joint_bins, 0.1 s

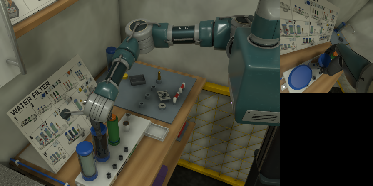R joints 83 10 -101 86 66 -110 151, 530 0 188, 0 1 -100, 27 -96 0, 51, tips 14 14 125, 23 80 125, 6 80 125, -10 43 56, -22 42 51. Torso joints 852. Base. Camera 282 708 962, 10 -76 -64, -99 -12 -2

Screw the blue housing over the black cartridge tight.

128 128 128 128 128 128 128 95 126 121 130 129 132 129 128 132 129 128 128 128 128 128 128 128 128 128 128
